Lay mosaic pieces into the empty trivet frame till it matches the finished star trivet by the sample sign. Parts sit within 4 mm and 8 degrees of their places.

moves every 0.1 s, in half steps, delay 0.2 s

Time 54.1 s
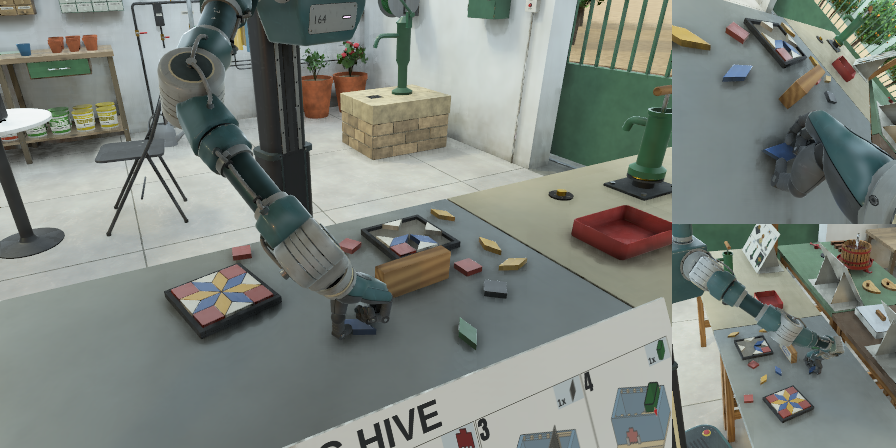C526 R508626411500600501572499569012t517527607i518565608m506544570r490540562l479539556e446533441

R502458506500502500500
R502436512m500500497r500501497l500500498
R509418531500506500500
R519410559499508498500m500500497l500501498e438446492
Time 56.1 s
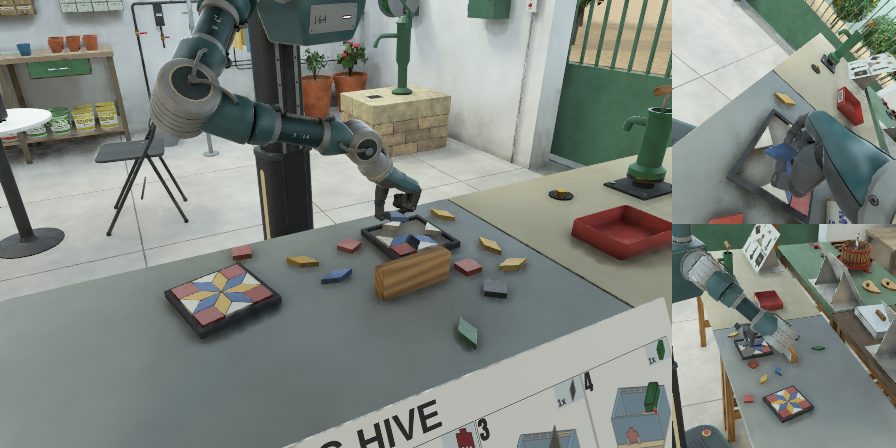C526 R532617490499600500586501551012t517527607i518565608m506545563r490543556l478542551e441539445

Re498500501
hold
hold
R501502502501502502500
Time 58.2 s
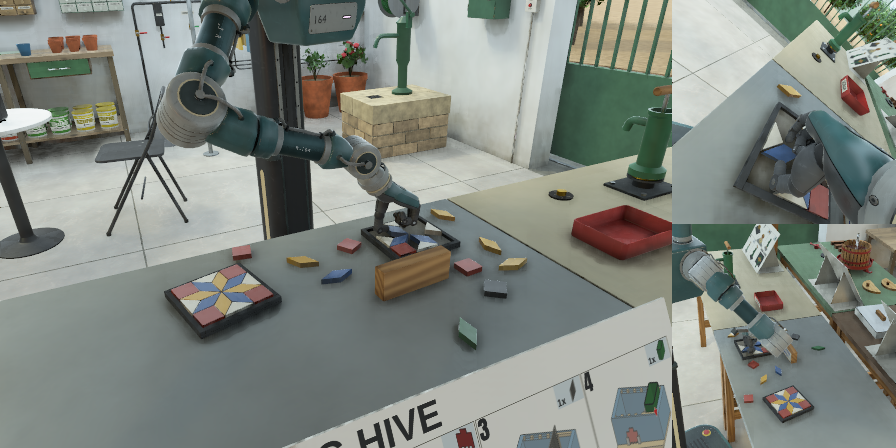C526 R532623490498600500590502544018t517524607i517570608m506544574r490539565l479539559e441543449

hold
hold
R499486503
R499476503
R501478502e482508510
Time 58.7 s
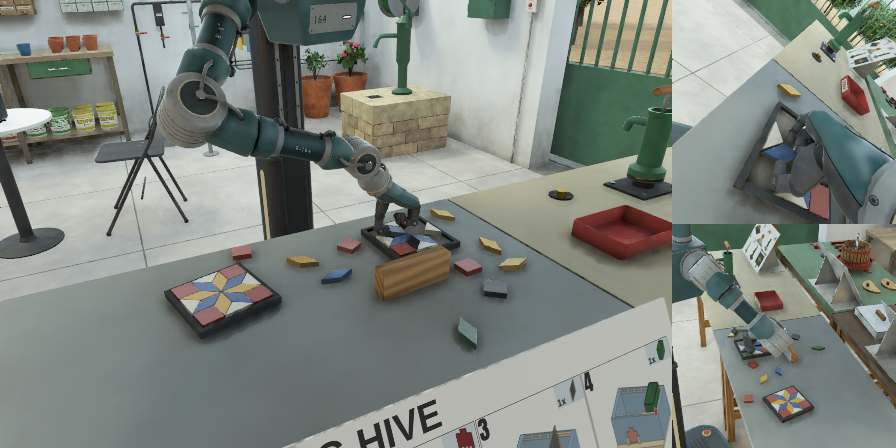C526 R532623490498600500590502544017t517524607i517570608m506544574r490540566l479539559e441543449

Re476528530
Re472538542
R501500504497500499500e474536545
R501500502e475536549
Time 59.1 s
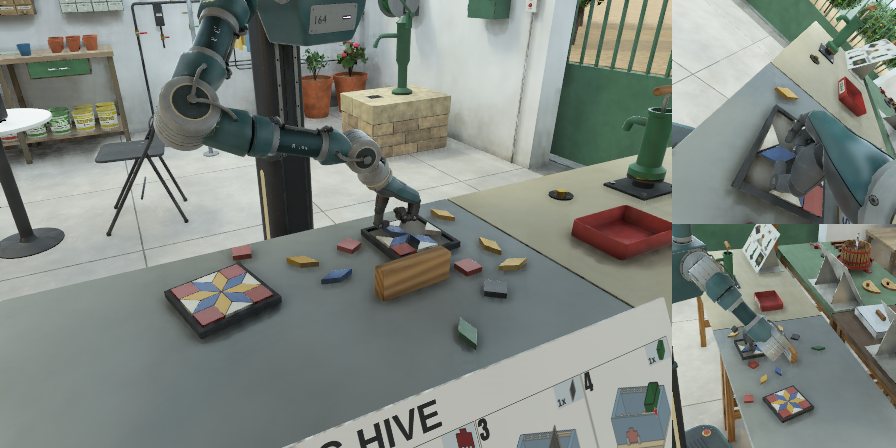C526 R532620490497600500590502544017t517524607i517570608m506544574r490540566l479539559e438545451

Re477538550
Re481538553
R501500502e484538557
R494492500t499495500i500504500e479528550
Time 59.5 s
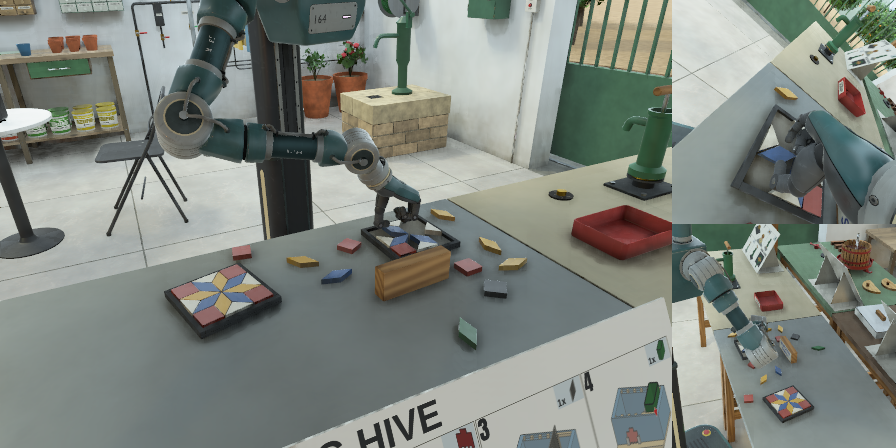C526 R532620490498600500590502544017t517524607i517570608m506544574r490540566l479539559e433555463

R476476498498502501500t498491501i499509500e466502525
R451460494498504501500e444472498
R419462488498506501500
R395474484500508500500
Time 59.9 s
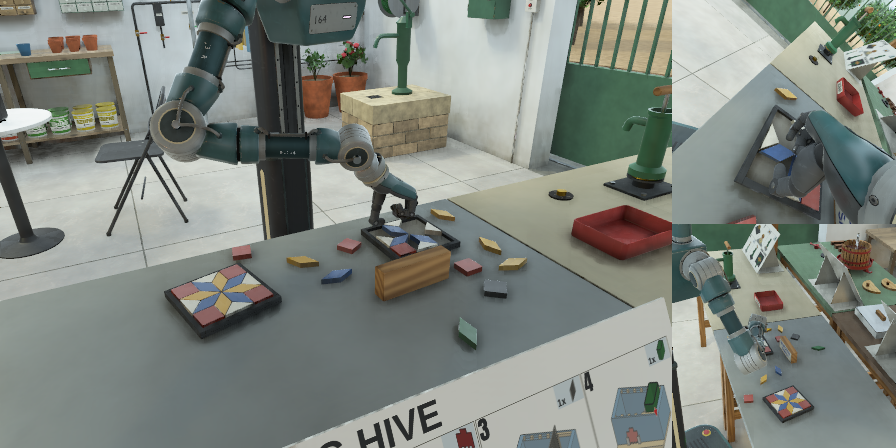C526 R528616489498600500591502542029t516517608i516578608m506544574r490540566l479539559e426556469

R386484483500508500500
R386490483500508500500
R388496482500508500500
R388498482500508500500
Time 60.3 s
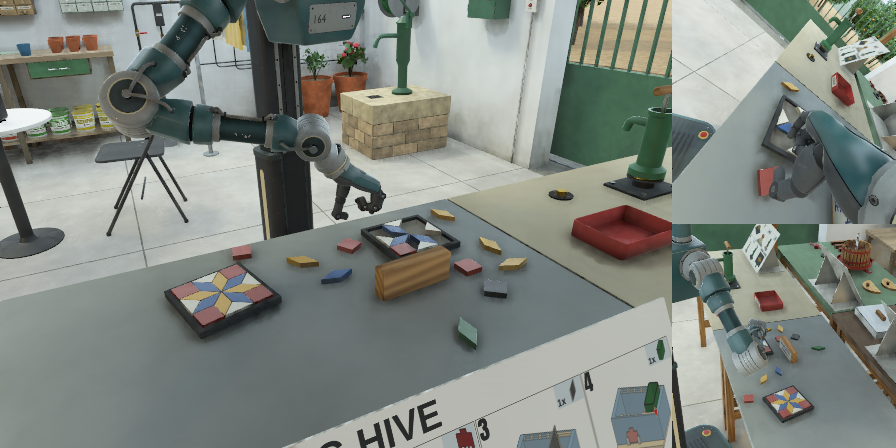C526 R506612485498600500593502537030t515516608i516579608m506544574r490540566l479539559e407539466

R386500483500508500500
R386500483500508500500
R385500481502508499500
R387504480502508499500
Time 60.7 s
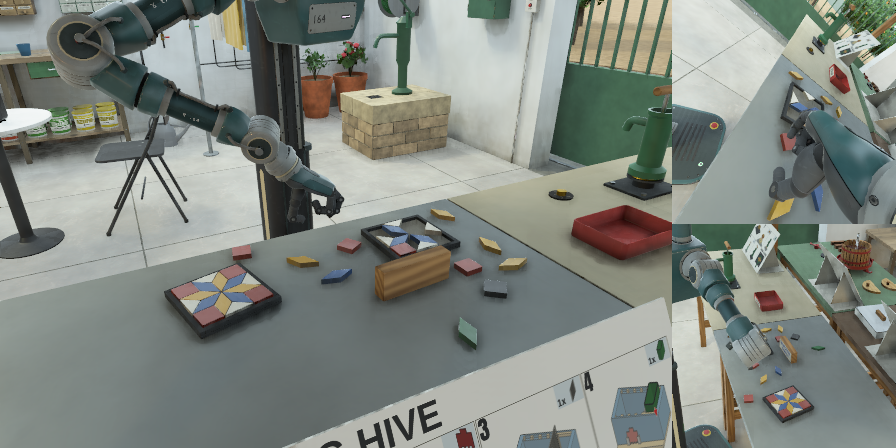C526 R482612481499600500595501532030t515516608i516579608m506544574r490540566l479539559e395515462

R387510480500508500500
R395520484500508500500
R407532488500508500500
R428540494500506500500
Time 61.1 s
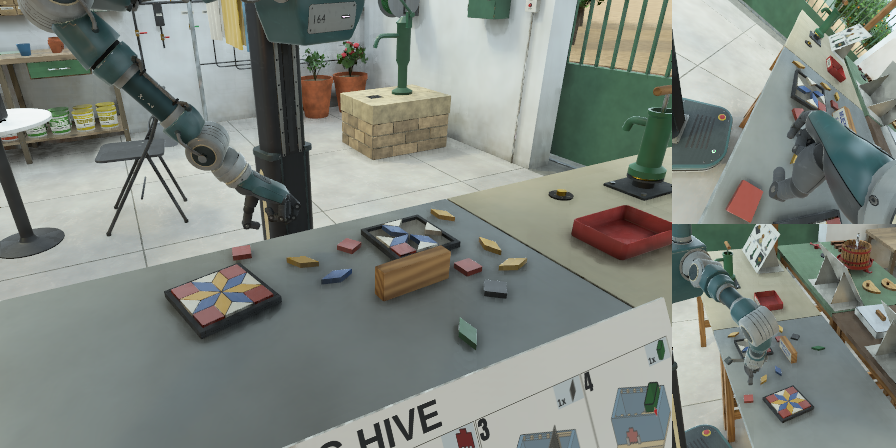C526 R462614477499600500596501527030t515516608i516579608m506544574r490540566l479539559e395499457

R455540499
R482532502500502500500
R497516503
hold
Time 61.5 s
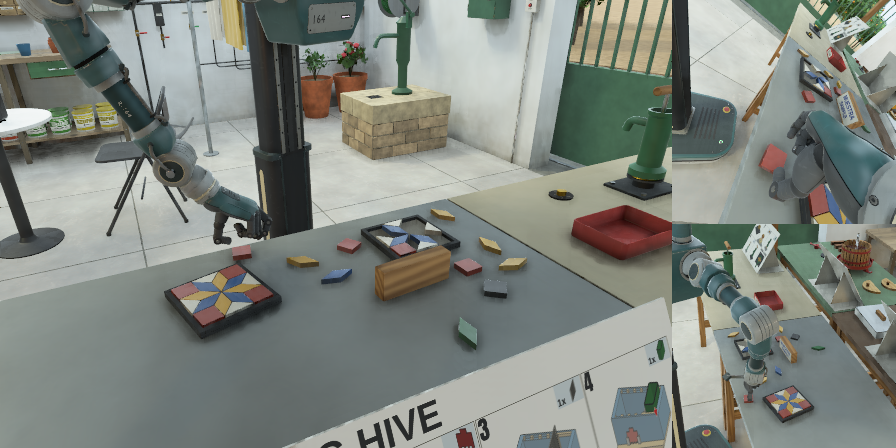C526 R449622475500600500597500523030t515516608i516579608m506544574r490540566l479539559e394499458

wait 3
R501498502
hold
hold
R496510501
R491522499t500502499i500497500
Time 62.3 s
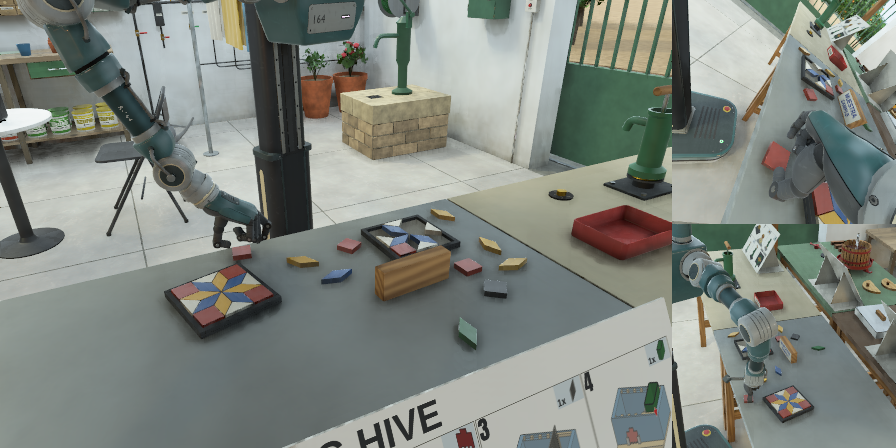C526 R449623475500600500597500523030t515516608i516579608m506544574r490540566l479539559e394499458

R492524501t501504499i501495500
R496518501
Rt501505499i501495499
Ri501495500
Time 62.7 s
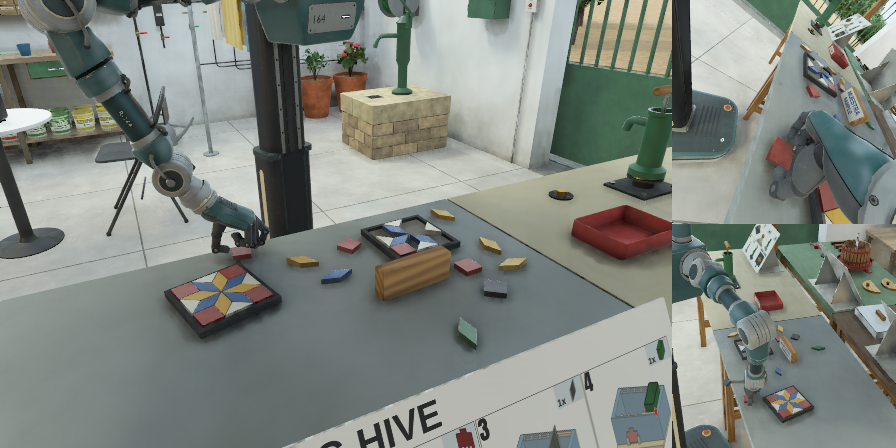C526 R448626474500600500597500523026t516518607i516575608m506544574r490540566l479539559e394503459

Ri499500500
Rt500498500i500499500
Rt500500499i500497499m500500499r500500499l500500499
Rt500501500i501495499m500500497r500500497l500500498
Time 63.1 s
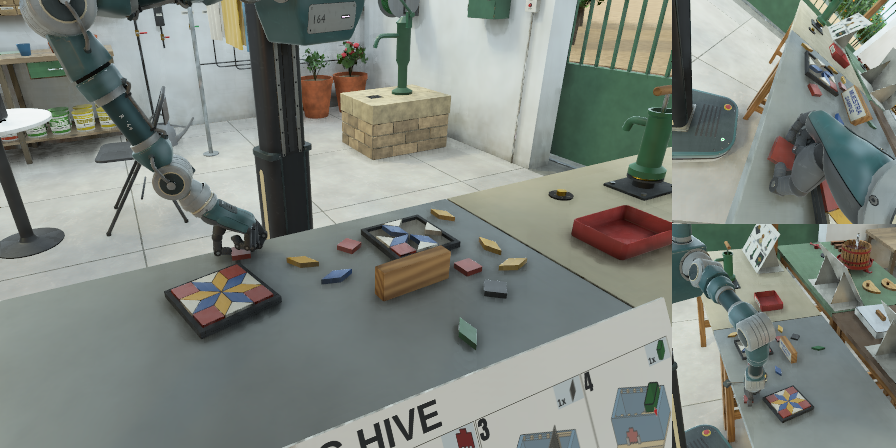C526 R448627474500600500597500523022t517521606i517572608m506544574r490540566l479539559e393503460

Rt500503500l501500497
Rt500504500i500496499m500500497r500500497
Rt500504499m500500497r500500497l501501497
R503494501m500500497r500500497
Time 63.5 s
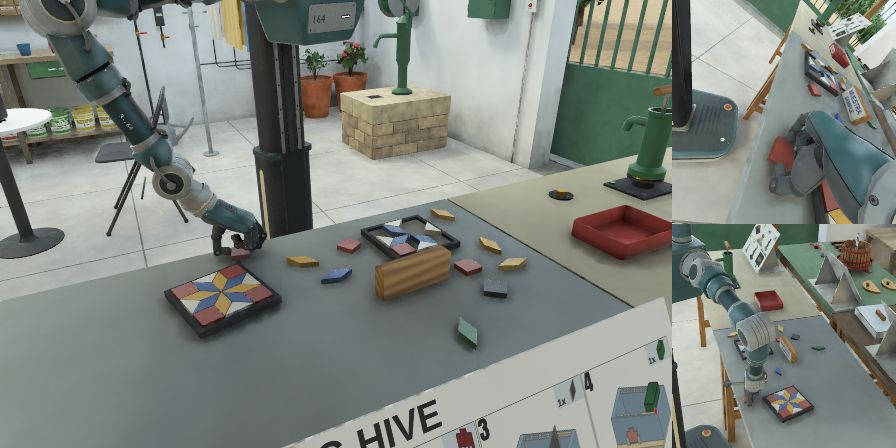C526 R448627474500600500597500523021t517521606i517570608m506544571r490540563l479539557e393503459

R503482503t500504499i501494498m500500497r500500497l500500498
R507470502498506501500m500500497r500501497l500500498
R514462504498512501500
R518458504498516501500m500500497l500501498
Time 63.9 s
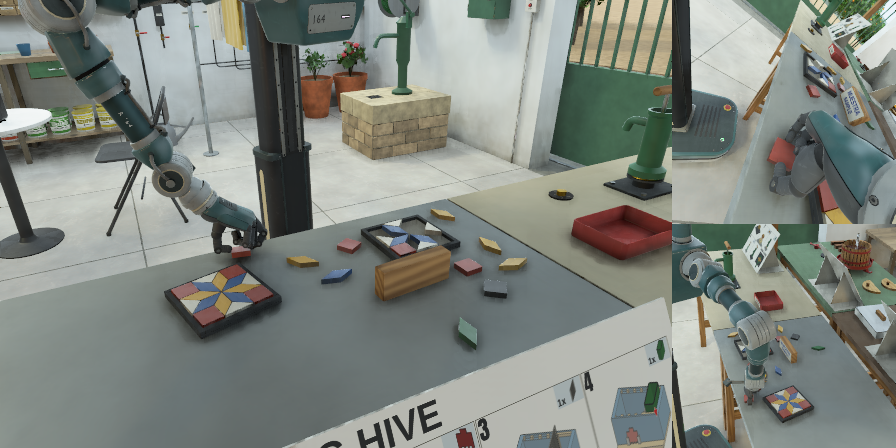C526 R448624474500600500598500522020t517521607i517570608m506544567r490540559l479540554e394500459

R523458505498520501500r499501498
R532466506498522501500
R541476509498524501500i501495498m500501498r500501499l500501499
R546480511498526501500
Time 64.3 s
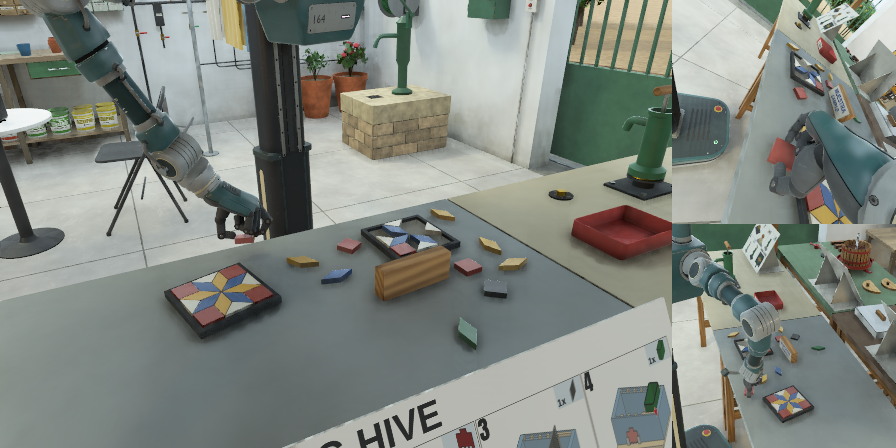C526 R451617475500600500599500511020t517521607i517570608m506544564r490541557l479540552e395495456

R547482513498526501500t500504498r500502499
R553484513498528501500
R566488513498534501500
R578492517501538502500e480572539
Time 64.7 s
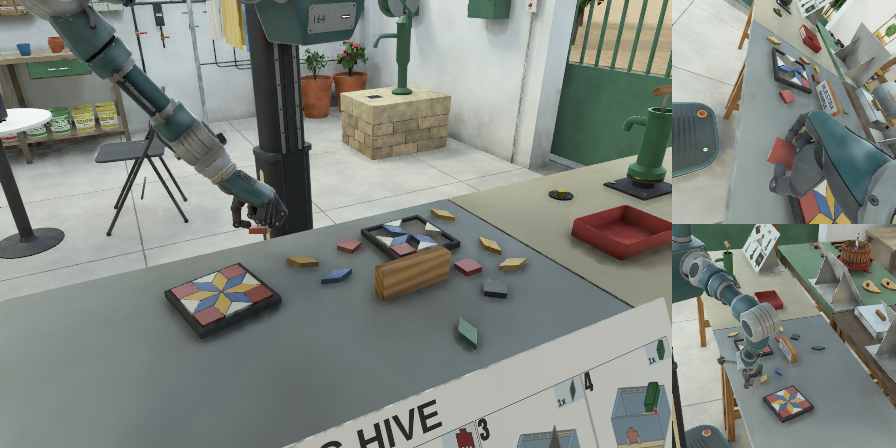C526 R462612477500600500600500491021t517522607i517570608m506545562r490543556l478541551e395497457

R588496520501544502500
R600498526500550500500
R615500525497556499500
R620502528498558501500
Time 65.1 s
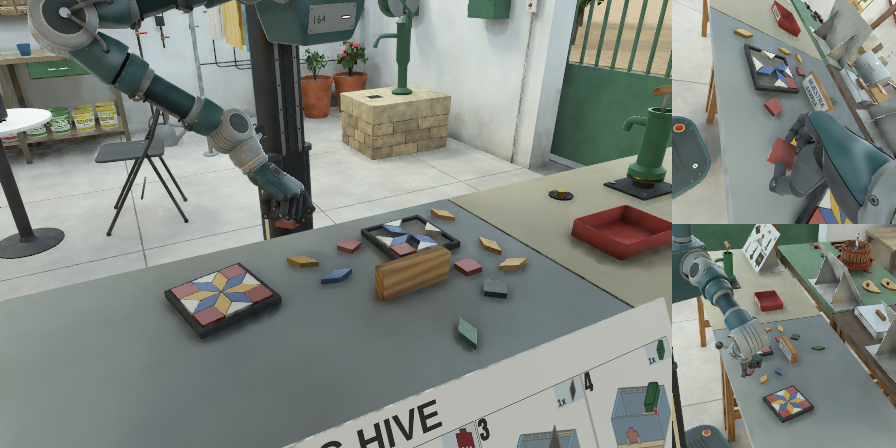C526 R477611480500600500594500466021t517522607i517571608m506545562r490543556l478541551e391509464

R622504527498558501500
R622508527498558501500
R615516525497556499500
R604524523497552499500
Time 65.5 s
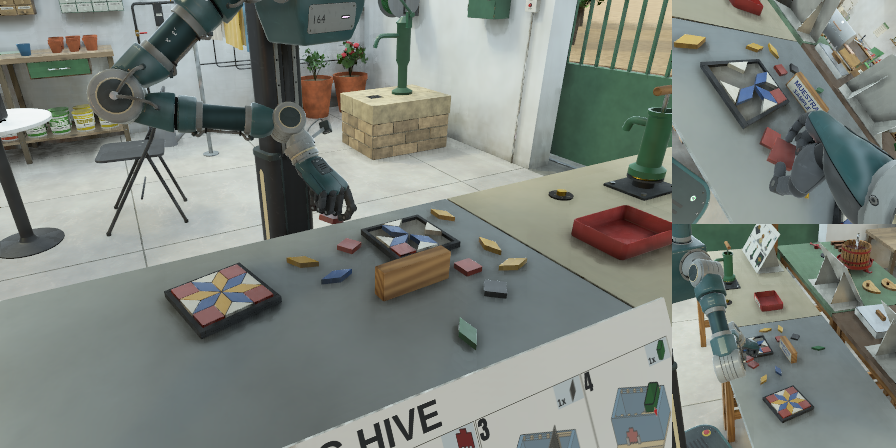C526 R504611485501600499570499429021t517522607i517571608m506545562r490543556l478541551e405552488

R578530517497542499500
R548534511500528500500
R521528505500516500500
R507514502
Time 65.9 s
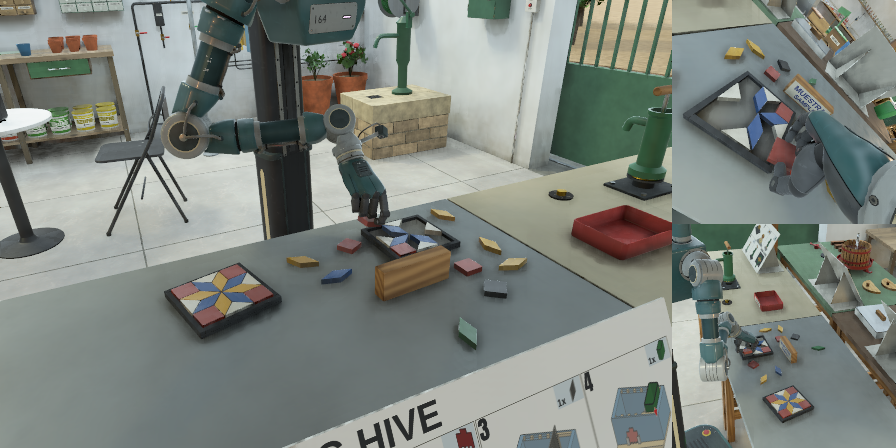C526 R521617489501600499547499412021t517522607i517571608m506545562r490543556l478541551e424568504

hold
hold
hold
hold
R503500501
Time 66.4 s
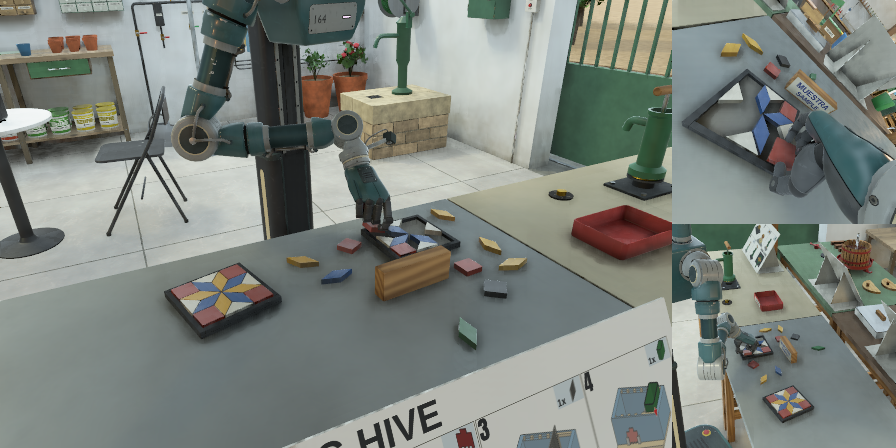C526 R522619489501600499544499410021t517522607i517571608m506545562r490543556l478541551e426569505

R503502501
hold
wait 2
R503500501505498490500
R505500502511498477500
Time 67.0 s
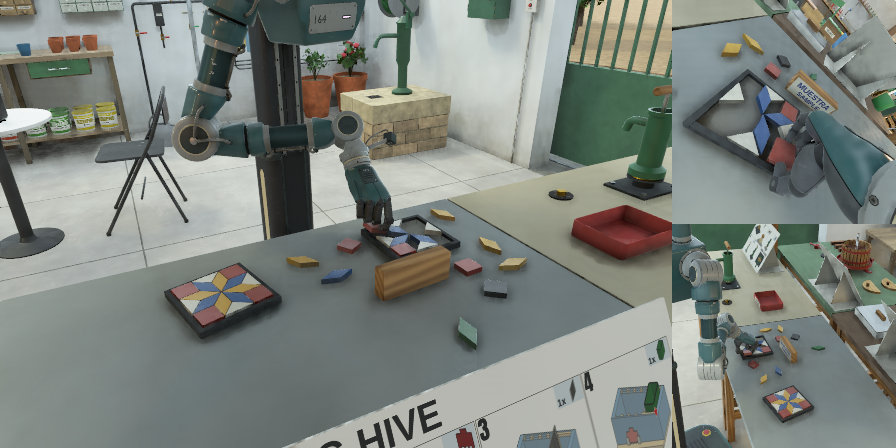C526 R522619489501600499544499410021t517522607i517571608m506545562r490543556l478541551e426569505

R505500502513496472500
R505500502513496472500
R503500503509498482500
hold
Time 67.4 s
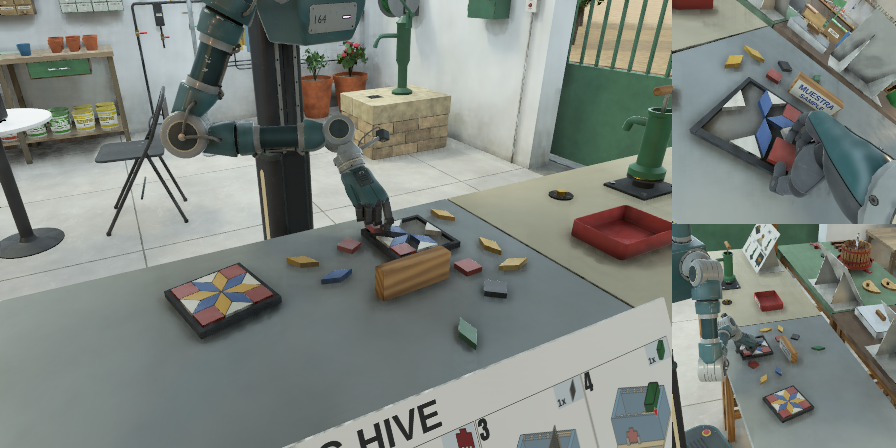C526 R524619489517598507546499411021t517522607i517571608m506545562r490543556l478541551e419566502

hold
hold
R500502500
R500504500499502498500
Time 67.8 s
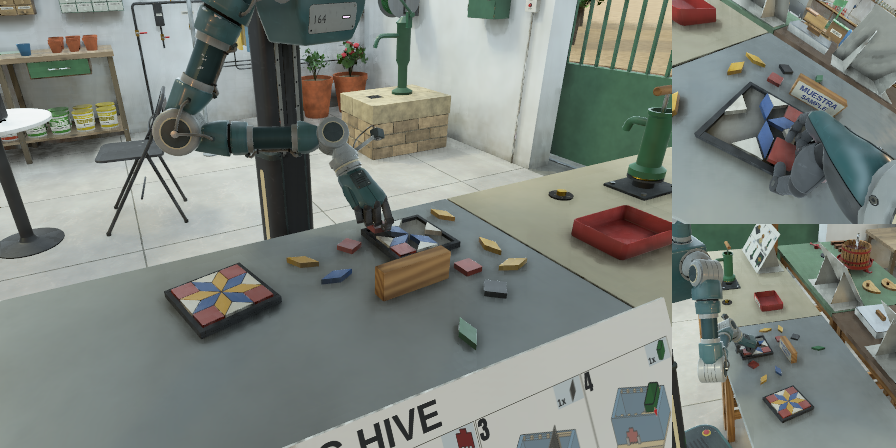C526 R524619490520597509546499411021t517522607i517571608m506545562r490543556l478541551e418565502

R501506502
R501508504
R503506503
R505506502500502500500
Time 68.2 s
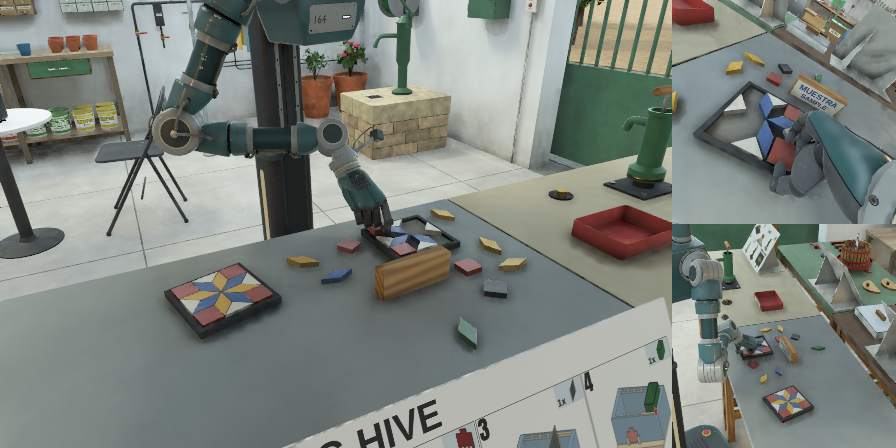C526 R524620490521597509545498411021t517522607i517571608m506545562r490543556l478541551e418565503

R504508501
R503512501
R500510500
R501504502
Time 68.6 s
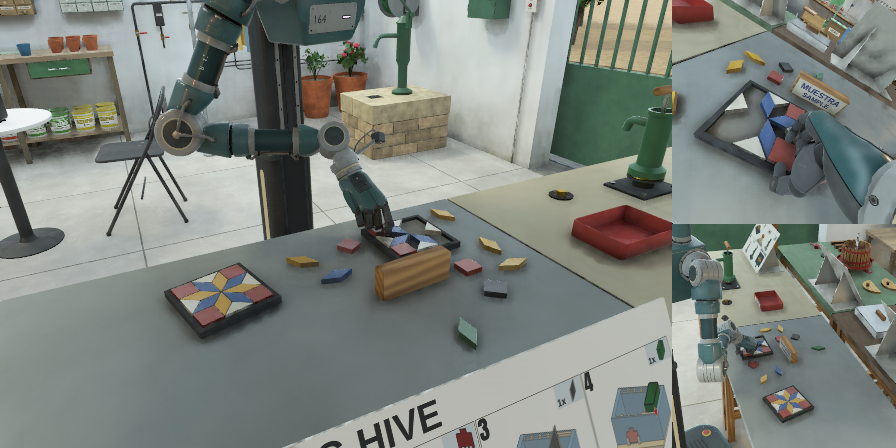C526 R524622490521597509545498411021t517522607i517571608m506545562r490543556l478541551e419566503

hold
hold
Rt500502499i500497499
Rt500499500i500499500
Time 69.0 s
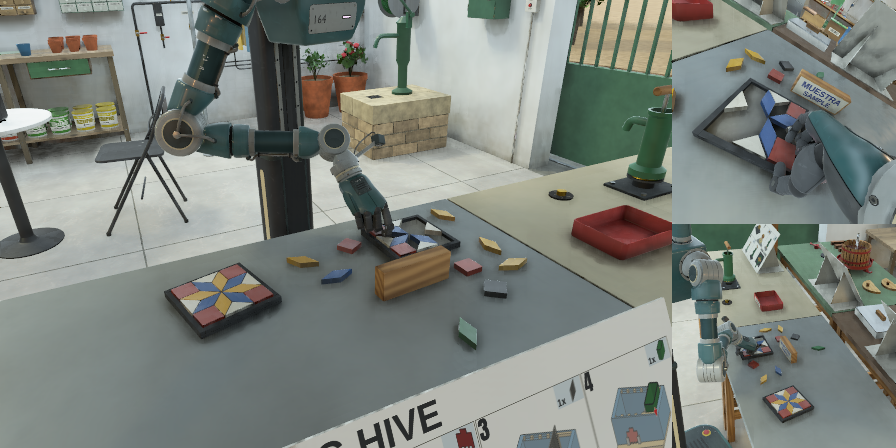C526 R524622490521597509545498411021t517522607i517571608m506545562r490543556l478541551e419566503

Ri500501500
Rt500498500i500502500
Rt500497500i500504500m500500501r500499501l500500501
Rt499497500i499504500m500499506r500498504l500499503
Rr500499503
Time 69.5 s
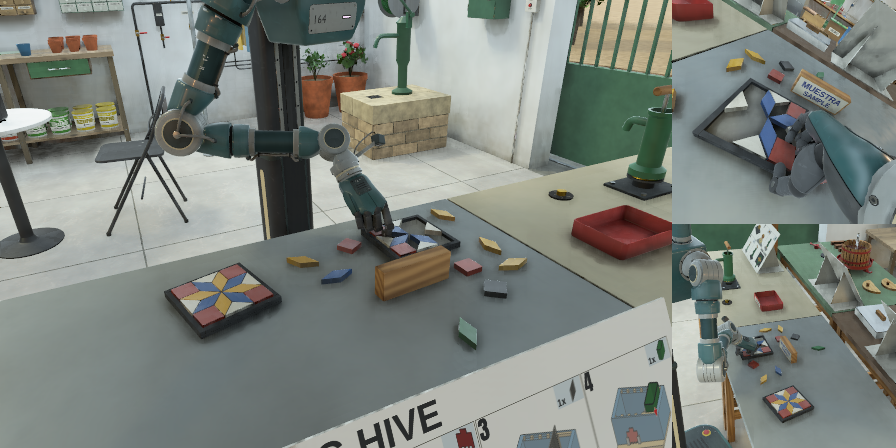C526 R524622490521597509545498411023t517520607i517572608m506545562r490543556l478541551e419566503

Rm500500506r500498506l501498505
Rm500500506r500499504l500500503
Rm500500505r500500504l500500503
R501492502r500500502e498498507
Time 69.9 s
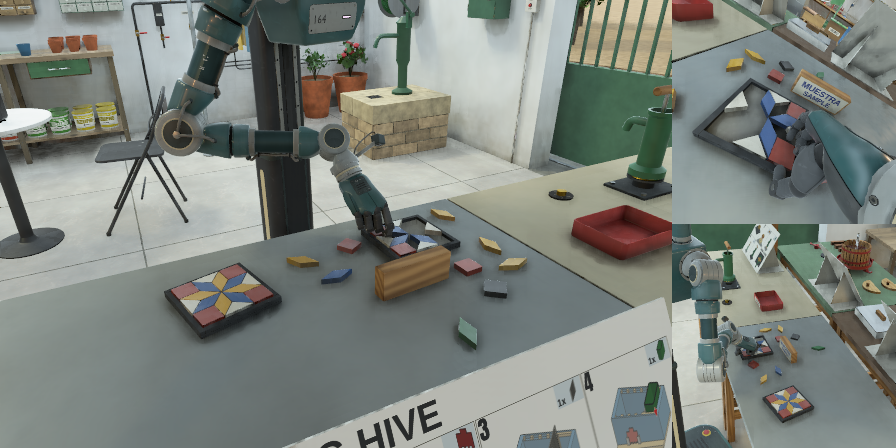C526 R524622490521597509545498411027t516518607i516575608m506544569r490541560l478540555e419566503

R501482502r500500502l500500502
R496468495499502503500t500502499i500499499m500500501r500499502l501499502
R488456477498506505500t501504499i501496499m500500499r500500501l501499501
R474454452496512508500t500501500i500499500m500500501r500500501l501500501
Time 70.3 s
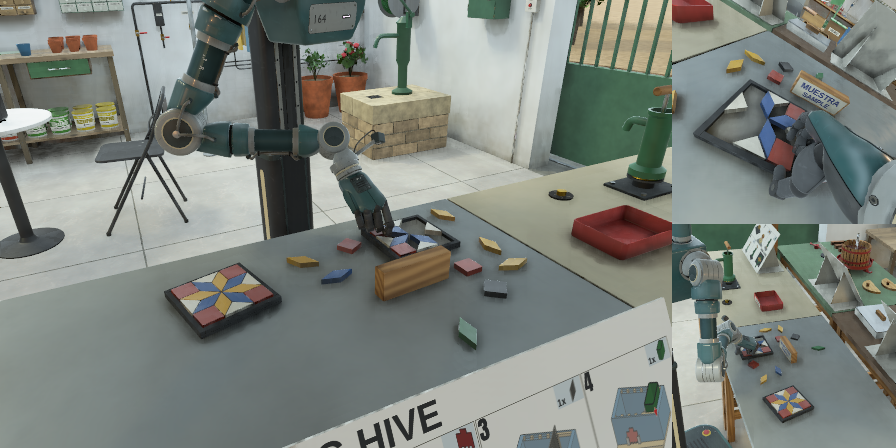C526 R524621490521597509545498411027t516518607i516575608m506544573r490541564l478540558e419566504

R458464428495516510500t500502500i500498500m500500499r500500499l500500499
R445476411496518514500t500500501m500500501r500500501l500500501
R441488404495520515500t501500500i500498500r499500500l500500501
R443498404495520515500t501503499i501496499m500500498r500500498l500500499e482482472
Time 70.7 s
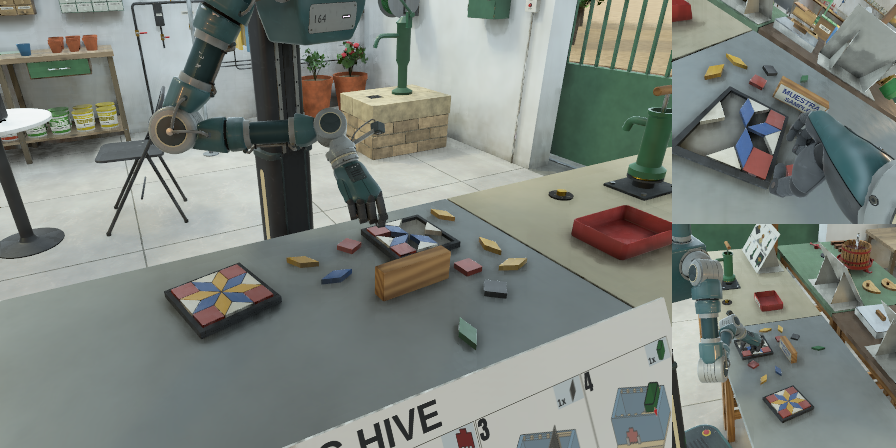C526 R517612479516599505537498407022t516521606i517573607m506544573r490540565l479539559e415562498

R445506405496520514500t500501500i500501500m500500501r500500501l501500500e496506537
R448520412498518513500m500500501r500500501e513524580
R451538428498518513500l500500501e522526569
R464546447496514512500t500499500e521516529
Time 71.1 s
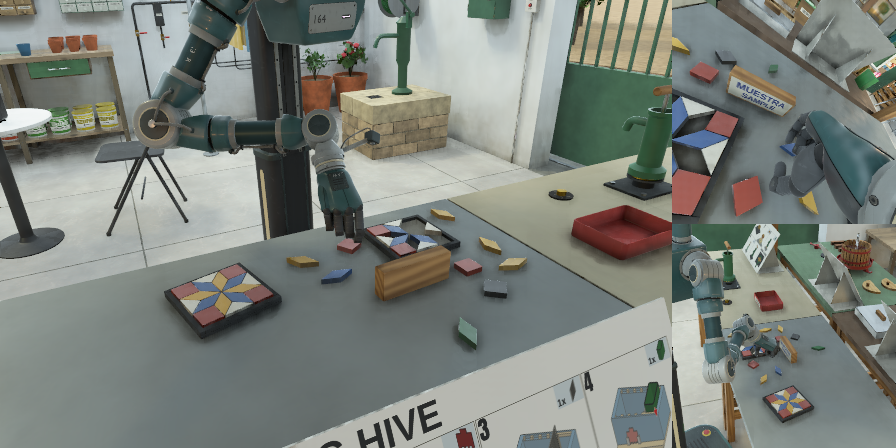C526 R507612461508600501526499403019t517522606i517570607m506544573r490540565l479539559e413561497

R480544469497510510500
R493530487
R500514500
R501504502498500501500
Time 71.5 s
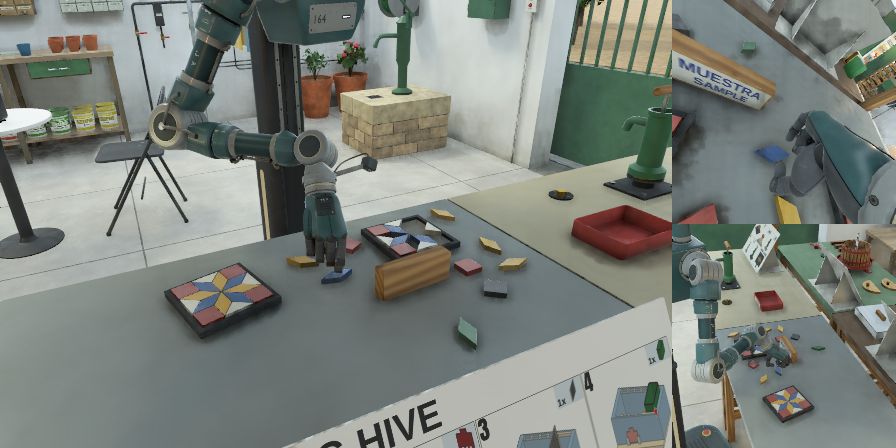C526 R499621448500600500515500401022t516521606i517573607m506544574r490540566l479539560e417565506

hold
hold
R506510504501498497500
R508520506501498496500t500503500i500498500
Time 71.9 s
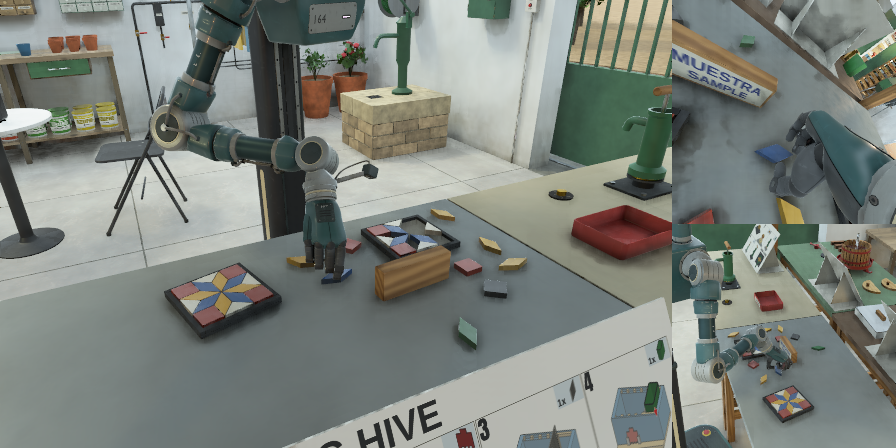C526 R499622448500600500515500401022t517521606i517573607m506544574r490540566l479539560e418565506

R506522504501498496500t501505500i501495500
R503516503
Ri500495500
Ri500496501
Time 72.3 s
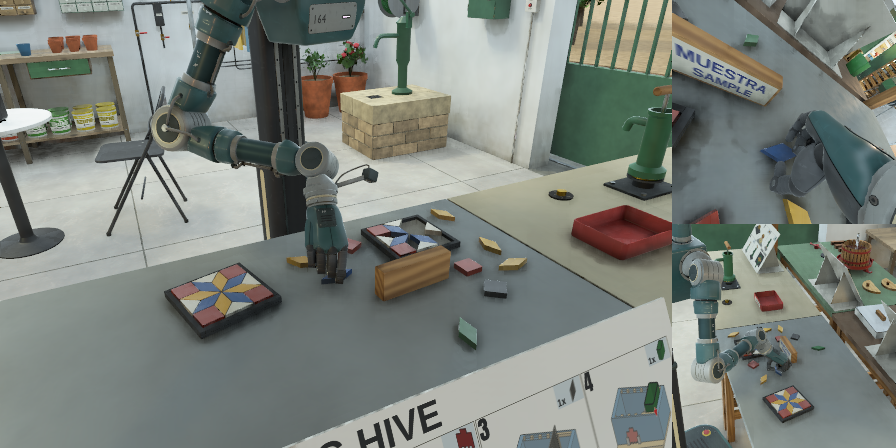C526 R500625449502600500516500401018t517524606i517571607m506544574r490540566l479539560e418565506

Rt500501500i500496501
Rt500503500i500501500
Rt500500499i501498499m500500499
Rt500502499i501496498m500500497r500500497l500500498
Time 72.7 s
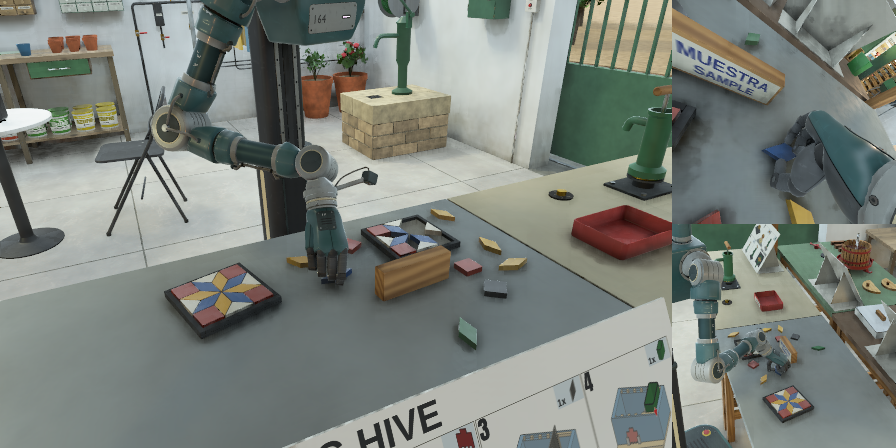C526 R500626449502600500516500401013t517527607i517566608m506544574r490540566l479539560e418566506

Rt500502499i501494498l501500497
Rt500505499m500500497r500500497
Ri500495498m500500497r500500497l501501497
R500494500m500500497r500500497
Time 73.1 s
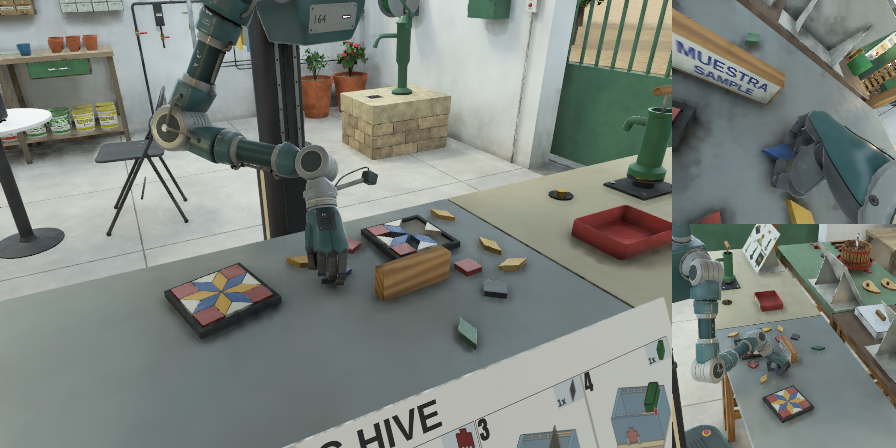C526 R500626449502600500516500401012t517527606i518565608m506544572r490540563l479539557e418566506

R500482500m500500497r500500497l500500498
R506464506m500500497r500501497l500500498
R516446516500496500500
R535440534500492500500m500500497r500501497l500501498
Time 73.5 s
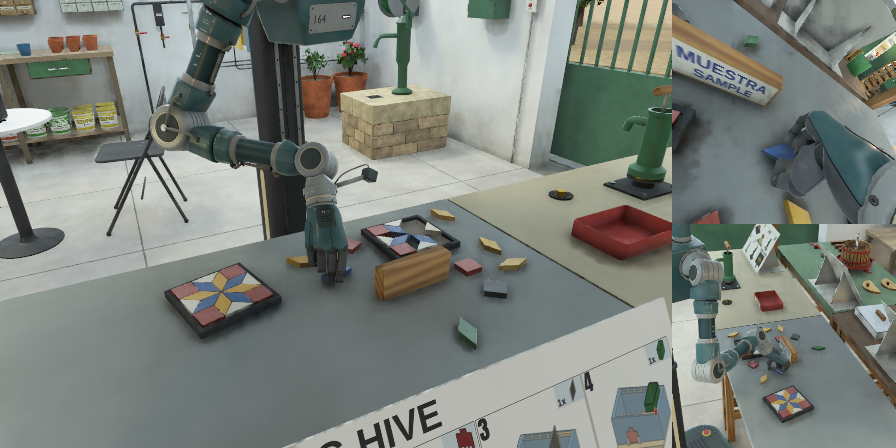C526 R500623449502600500516500401012t517527607i517565608m506544567r490540560l479540554e417565506

R558446556499488503500e532518512
R577462575499486503500e553528524
R586478582501486502500m500501498r500501499l500501499
R589490583501486502500
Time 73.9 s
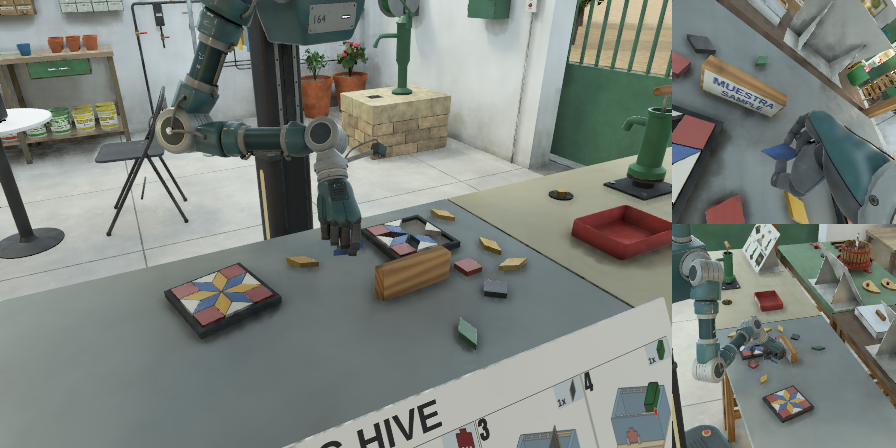C526 R510612459501600499523499403012t517527607i517565608m506544564r490541557l478541552e423568508

R586498582501486502500
R586504582500486500500
R587510584500486500500
R584516581500486500500
